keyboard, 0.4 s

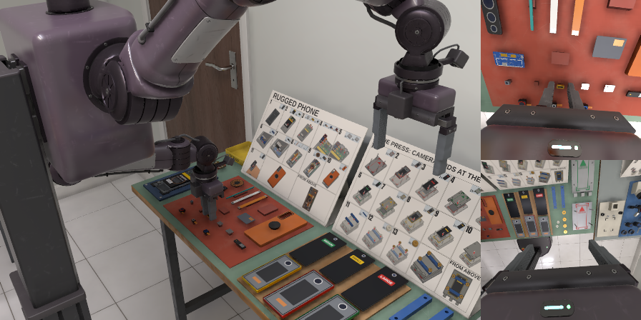R 254 386 722, 0 100 0, 57 0 -82, 110. L -138 814 1212, 0 100 0, 57 0 -82, 26. Base. Camera 838, -3 47 88, 100 6 0

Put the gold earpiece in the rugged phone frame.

L> f1 x18
